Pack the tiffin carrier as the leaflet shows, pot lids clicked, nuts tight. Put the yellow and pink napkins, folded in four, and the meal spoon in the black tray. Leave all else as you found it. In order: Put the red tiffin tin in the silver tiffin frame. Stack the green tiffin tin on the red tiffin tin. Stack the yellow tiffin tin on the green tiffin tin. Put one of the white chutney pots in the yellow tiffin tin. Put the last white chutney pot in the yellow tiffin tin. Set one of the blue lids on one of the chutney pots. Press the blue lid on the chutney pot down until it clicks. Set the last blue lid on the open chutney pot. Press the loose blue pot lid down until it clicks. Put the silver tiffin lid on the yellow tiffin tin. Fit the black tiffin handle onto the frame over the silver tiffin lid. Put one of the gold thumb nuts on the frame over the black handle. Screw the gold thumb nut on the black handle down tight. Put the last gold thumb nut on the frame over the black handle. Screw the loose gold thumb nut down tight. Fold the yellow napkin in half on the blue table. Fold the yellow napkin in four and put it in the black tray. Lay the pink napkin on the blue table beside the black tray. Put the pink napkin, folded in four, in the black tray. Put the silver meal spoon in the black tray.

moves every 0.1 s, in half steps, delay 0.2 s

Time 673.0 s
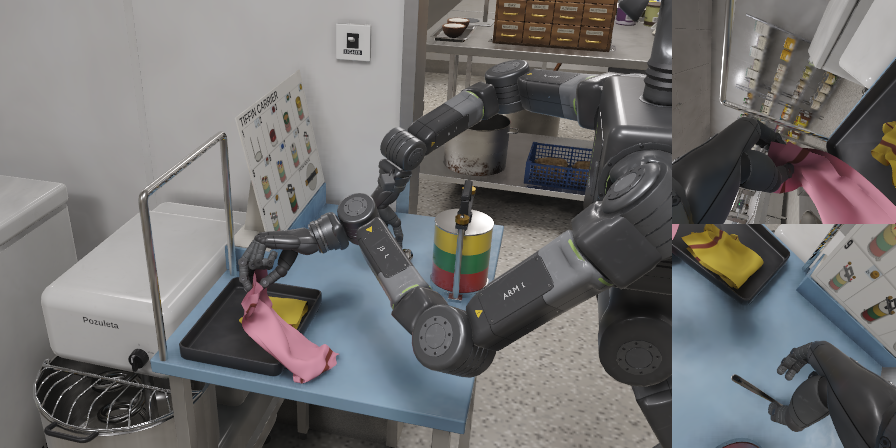C527 R526682589536593490411537527039t514520624i524574625m506574625r490541566l478539559e593607631 L461665521450575457587543475000t515459623i523447625m506447625r490457556l478458551e542653466

L472488507502502506500
L472486507502502506500
L474486504502500506500
L474484506502500506500
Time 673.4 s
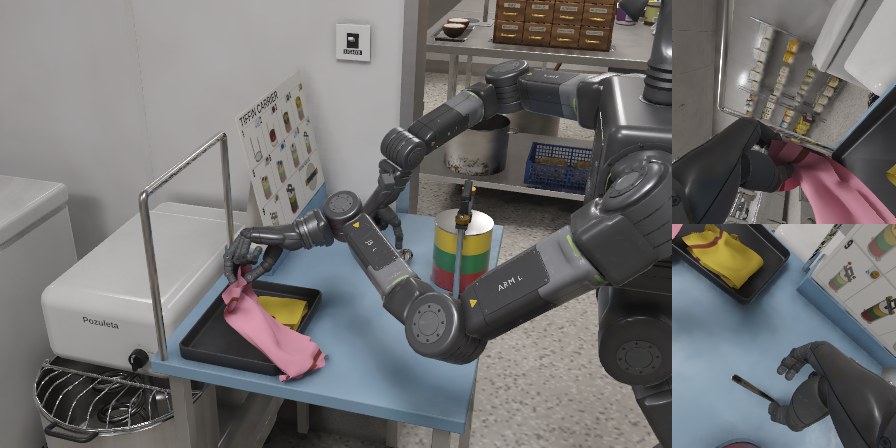C527 R526682589536593490411537527039t514520624i524574625m506574625r490541566l478539559e593607631 L454663524448574458585546474000t515459623i523447625m506447625r490457556l478458551e540650469

L476484505502500506500
L482488503501500504500
L486490501501500504500
L490492502
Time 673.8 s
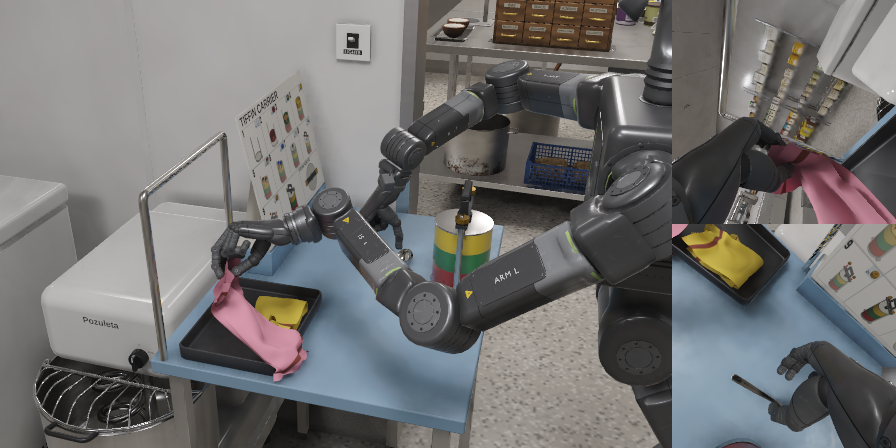C527 R526682589536593490411537527039t514520624i524574625m506574625r490541566l478539559e593607631 L449661525445573459584549475000t515459623i523447625m506447625r490457556l478458551e538647471

L496494500
hold
hold
hold
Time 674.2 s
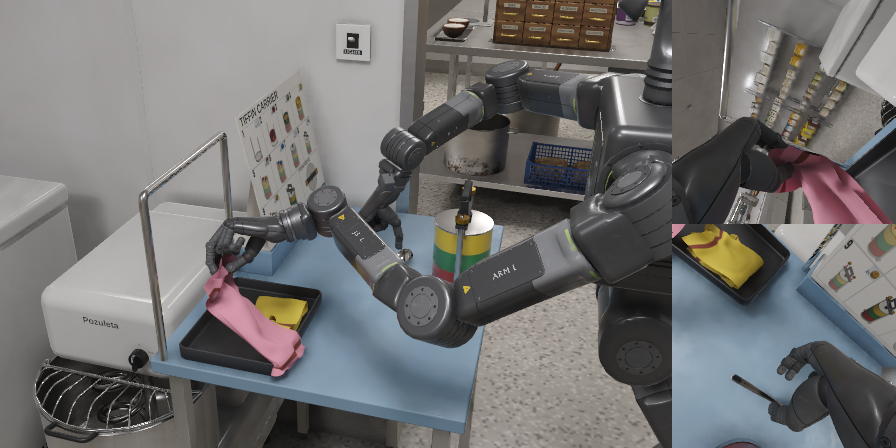C527 R526682589536593490411537527039t514520624i524574625m506574625r490541566l478539559e593607631 L448660526445573459583550475000t515459623i523447625m506447625r490457556l478458551e537646472

hold
L500496500501500502500
L499492503
L496488506501500502500
L495486509501500502500
L495486509501500504500
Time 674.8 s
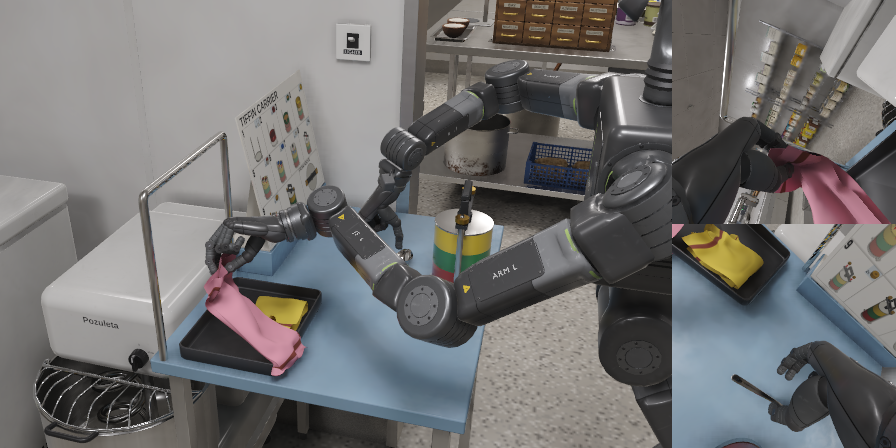C527 R526682589536593490411537527039t514520624i524574625m506574625r490541566l478539559e593607631 L447659526444572459583550475000t515459623i523447625m506447625r490457556l478458551e537645473

L495486509
L497488508
L497488508501500502500
L497490503
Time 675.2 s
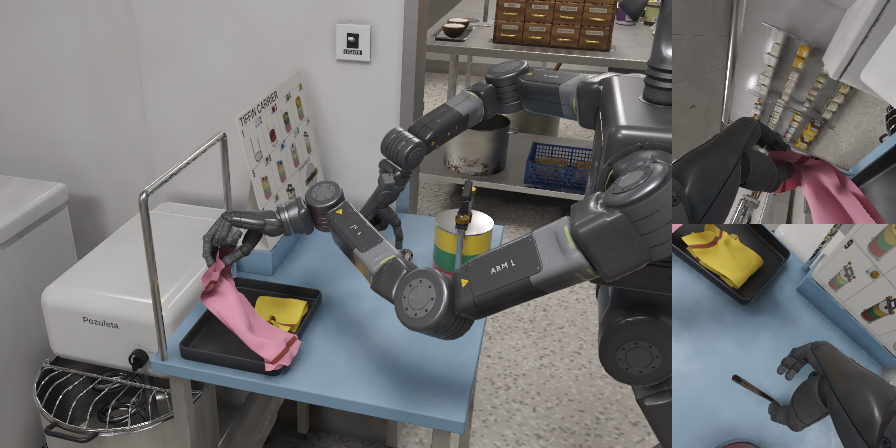C527 R526682589536593490411537527039t514520624i524574625m506574625r490541566l478539559e593607631 L446657529443571460582552476000t515459623i523447625m506447625r490457556l478458551e536643476

L499492503501500502500
hold
hold
L501498497
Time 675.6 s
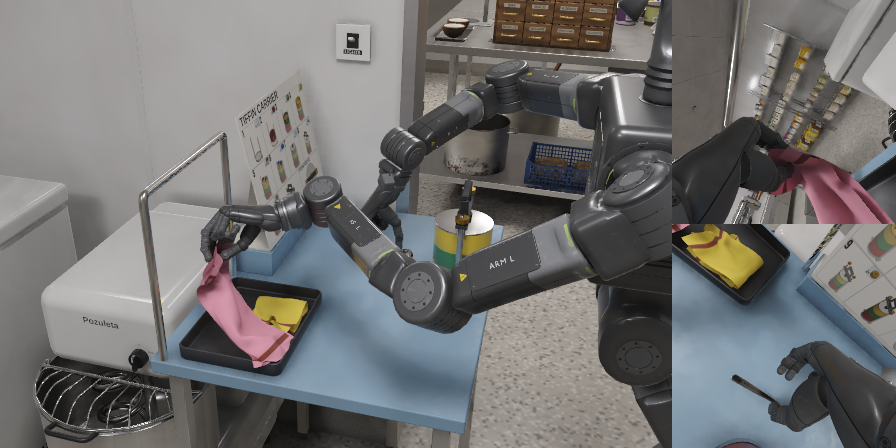C527 R526682589536593490411537527039t514520624i524574625m506574625r490541566l478539559e593607631 L445655530442571460581553476000t515459623i523447625m506447625r490457556l478458551e536642477

hold
hold
hold
hold
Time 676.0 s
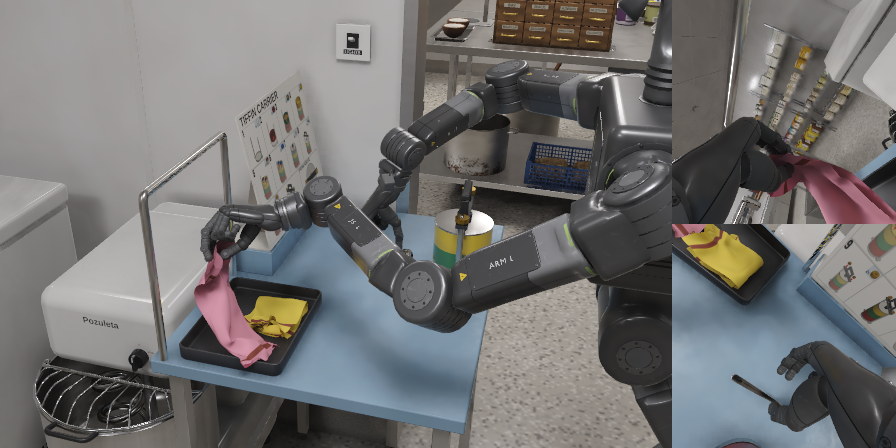C527 R526682589536593490411537527039t514520624i524574625m506574625r490541566l478539559e593607631 L445655530442571460581553476000t515459623i523447625m506447625r490457556l478458551e536642477

hold
Le491490493
Le476476484
Le467464476
L500496496502500499500e466458479
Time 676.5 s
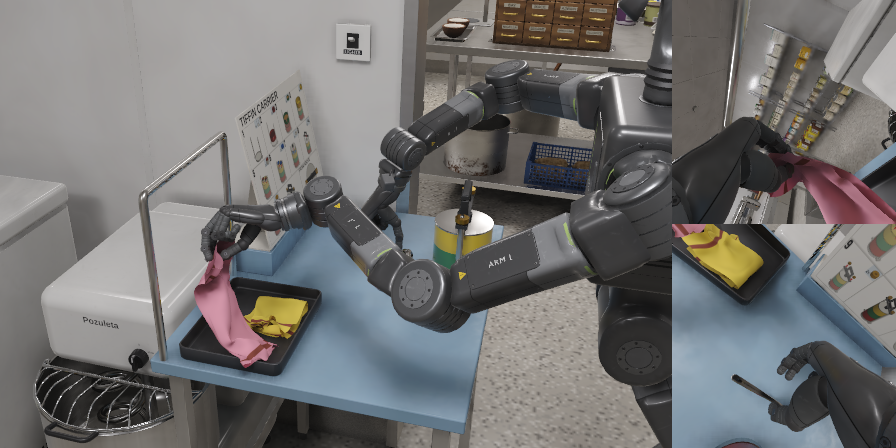C527 R526682589536593490411537527039t514520624i524574625m506574625r490541566l478539559e593607631 L445655530442571460581553476000t515459623i523447625m506447625r490457556l478458551e534640475

L501496497e469454482
Le471452488
Le473452491
L501498497500500500500e476450492
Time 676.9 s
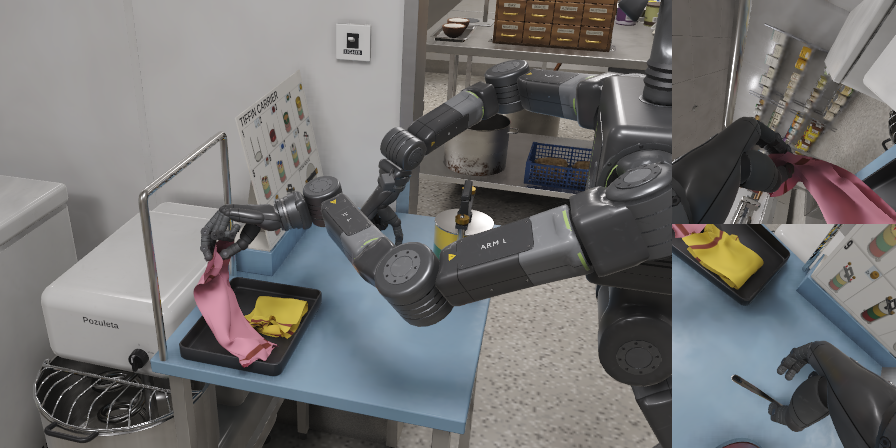C527 R526682589536593490411537527039t514520624i524574625m506574625r490541566l478539559e593607631 L445655530442571460581553476000t515459623i523447625m506447625r490457556l478458551e527631471

Le478446498
Le481446501
Le484446504
Le488448507
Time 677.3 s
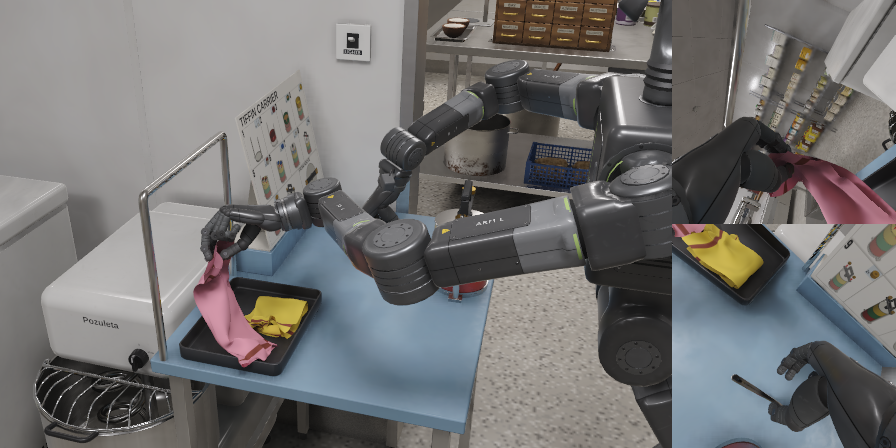C527 R526682589536593490411537527039t514520624i524574625m506574625r490541566l478539559e593607631 L445655530442571460581553476000t515459623i523447625m506447625r490457556l478458551e523620470

Le490446513
Le493446516
Le495448521
Le499448524
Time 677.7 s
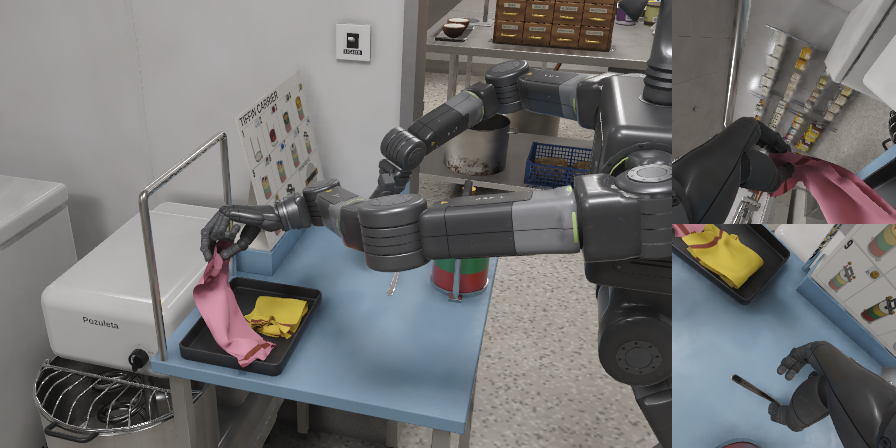C527 R526682589536593490411537527039t514520624i524574625m506574625r490541566l478539559e593607631 L445655530442571460581553476000t515459623i523447625m506447625r490457556l478458551e520609472

hold
L503496497e501484508
hold
hold
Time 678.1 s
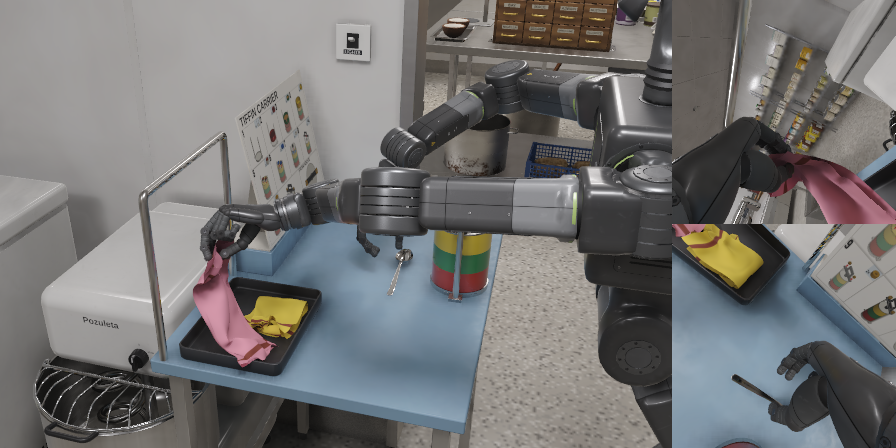C527 R526682589536593490411537527039t514520624i524574625m506574625r490541566l478539559e593607631 L445655530442571460581553476000t515459623i523447625m506447625r490457556l478458551e520602475

hold
hold
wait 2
L502498499502502499500
L505498502504502499500
